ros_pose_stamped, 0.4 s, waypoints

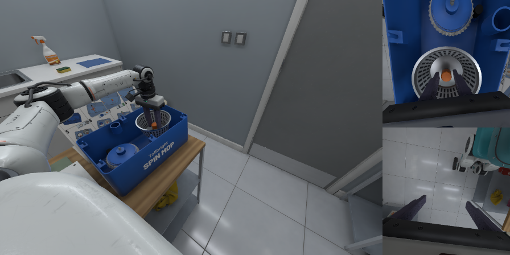R 301 -301 321, 0 0 -100, 0 100 0, 128. L 485 506 122, 0 0 -100, -15 99 0, 44. Base. Head 34 40. Camera 140 48 567, 63 43 -65, 56 -83 0
right_pose: {position: {x: 0.3007, y: -0.3007, z: 0.3214}, orientation: {x: 0.000, y: -1.000, z: 0.001, w: 0.000}}
right_gripper: {position: 0.1280}
left_pose: {position: {x: 0.4848, y: 0.5063, z: 0.1224}, orientation: {x: -0.077, y: 0.997, z: 0.000, w: 0.001}}
left_gripper: {position: 0.0437}
base: {forward: 0.0000, left: 0.0000, turn_left: 0.000}
head: {pan: 0.599, tilt: 0.701}

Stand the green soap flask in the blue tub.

right_pose: {position: {x: 0.3007, y: -0.3008, z: 0.3214}, orientation: {x: 0.000, y: -1.000, z: 0.001, w: 0.000}}
left_pose: {position: {x: 0.4849, y: 0.5063, z: 0.1269}, orientation: {x: -0.073, y: 0.997, z: 0.000, w: 0.001}}
left_gripper: {position: 0.0489}
